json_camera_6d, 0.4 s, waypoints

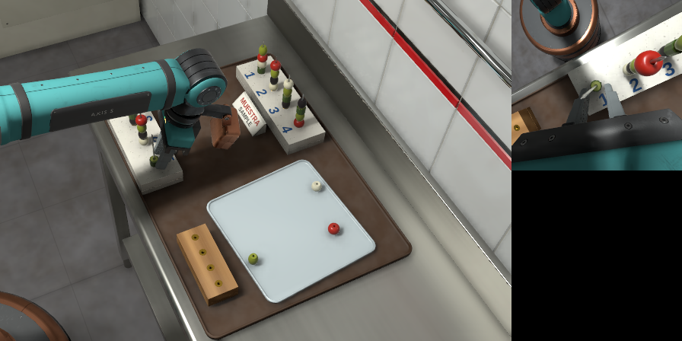R -192 -28 1361, -40 62 68, -21 -78 59, 28. Camera 1132, 5 -61 -79
{"arm": {"position": [-0.192, -0.028, 1.361], "rotation": [-0.892, -0.091, -0.443, -0.211, -0.782, 0.586], "gripper": 0.028}}

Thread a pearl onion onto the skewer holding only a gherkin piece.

{"arm": {"position": [-0.031, -0.026, 1.348], "rotation": [-0.954, -0.246, -0.171, 0.092, -0.784, 0.613], "gripper": 0.028}}
